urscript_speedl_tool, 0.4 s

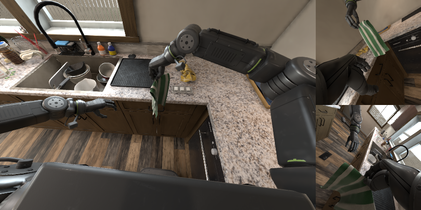R -6 317 375, -3 100 6, -97 -5 25, 0, tips 15 40 102, 20 50 106, 4 47 105, -10 42 102, -23 44 92. L -244 461 281, 30 95 10, -75 30 -60, 47, tips 13 -9 104, 18 -69 105, 3 -70 105, -11 -70 102, -23 -72 92. Base. Head 6 54. Camera 1505, 0 81 58, 100 0 0

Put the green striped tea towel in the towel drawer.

speedl(in_tool([-0.001, 0.000, 0.000, 0.00, 0.00, 0.00]), a=5) # right
rq_move(255) # right
set_thumb([0.000, 0.000, 0.000]) # right
set_index([0.000, 0.000, 0.000]) # right
set_middle([0.000, 0.000, 0.000]) # right
set_ring([0.000, 0.000, 0.000]) # right
set_little([0.000, 0.000, 0.000]) # right
speedl(in_tool([-0.009, 0.026, 0.081, 0.00, 0.00, 0.00]), a=5) # left
rq_move(105) # left
set_thumb([0.000, 0.000, 0.000]) # left
set_index([0.000, 0.000, 0.000]) # left
set_middle([0.000, 0.000, 0.000]) # left
set_ring([0.000, 0.000, 0.000]) # left
set_little([0.000, 0.000, 0.000]) # left
set_base([0.000, 0.000, 0.000])
set_head([0.00, 0.00])
